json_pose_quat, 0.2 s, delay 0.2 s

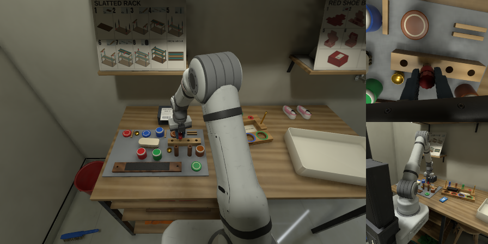R 575 165 79, 0 0 -100, 25 -97 0, 23. Base. Head 0 44. Camera 6 150 733, 72 0 -69, 0 -100 0
{"arm": {"position": [0.575, 0.165, 0.079], "rotation": [0.000, 0.992, 0.126, 0.001], "gripper": 0.023}, "base": [0.000, 0.000, 0.000], "head": [0.000, 0.767]}

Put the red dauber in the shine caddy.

{"arm": {"position": [0.574, 0.165, 0.089], "gripper": 0.012}}
